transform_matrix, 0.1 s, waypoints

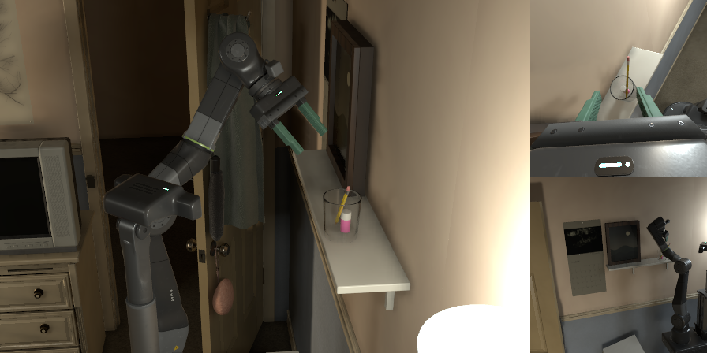R 64 -333 1671, -39 -61 -69, -55 76 -36, 60. Camera -1174 -142 2156, 91 -7 -41, -8 -100 0
matrix: -0.740 -0.551 -0.387 0.064 -0.245 0.755 -0.608 -0.333 0.627 -0.355 -0.694 1.671; gripper: 0.060

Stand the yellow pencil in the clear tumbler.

done
